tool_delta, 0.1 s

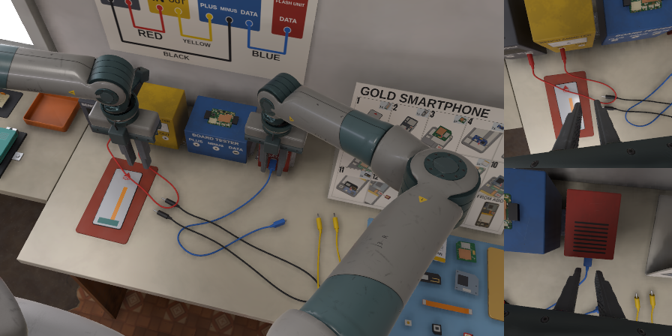R 70 912 575, 0 100 0, 96 0 -28, 28. L -235 850 551, 0 100 0, 97 0 -23, 25. Base. Camera 985, 2 85 53, 100 -2 0

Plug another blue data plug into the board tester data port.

R480516493500500534500 L500500500 B500500500
